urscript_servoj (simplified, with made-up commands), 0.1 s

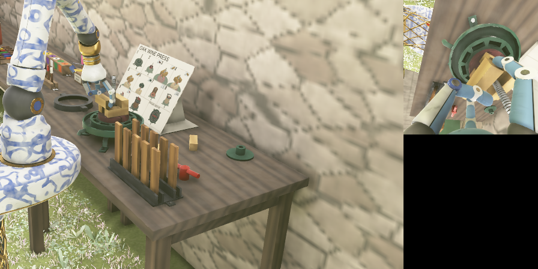R joints -25 12 13 120 -11 42 45, 392 219 159, 14 0 -99, 99 -1 14, 76, tips 0 29 102, 47 26 146, -47 27 146. Torso joints 537. Base. Camera -350 -1331 764, 58 72 -39, 80 -60 8
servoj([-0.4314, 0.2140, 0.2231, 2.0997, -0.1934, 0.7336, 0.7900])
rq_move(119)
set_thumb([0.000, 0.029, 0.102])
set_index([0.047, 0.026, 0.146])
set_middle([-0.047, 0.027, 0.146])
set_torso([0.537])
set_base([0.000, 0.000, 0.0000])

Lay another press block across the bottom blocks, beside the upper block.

servoj([-0.4345, 0.2178, 0.2152, 2.1109, -0.2172, 0.6875, 0.8026])
rq_move(147)
set_thumb([0.000, 0.028, 0.101])
set_index([0.022, 0.023, 0.143])
set_middle([-0.023, 0.024, 0.143])
set_base([0.000, 0.000, 0.0002])
